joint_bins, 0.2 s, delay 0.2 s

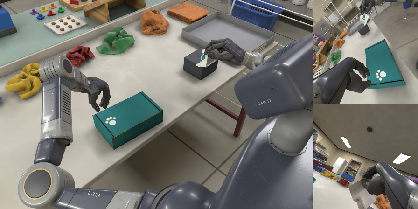R joints 88 40 -48 93 119 -58 -56, 496 -384 963, 75 51 -42, 43 11 90, 0, tips 15 47 122, 23 58 125, 6 59 124, -10 43 56, -22 42 51. L joints 26 91 -68 60 104 -84 -42, 579 84 922, -1 3 -100, -22 97 3, 10, tips 15 -34 125, 23 -59 125, 6 -59 125, -10 -40 66, -22 -39 60. Torso joints 409. Base. Camera -29 382 1555, 53 -49 -69, -68 -73 0

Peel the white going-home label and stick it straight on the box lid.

129 116 95 161 65 168 188 0 128 128 128 128 128 128 128 128 128 128 128 128 128 128 128 128 129 128 128 128 128 128 28 128 128 128 128 128 128 128 128 128 128 128 128 128 128 128 127 128 128 128
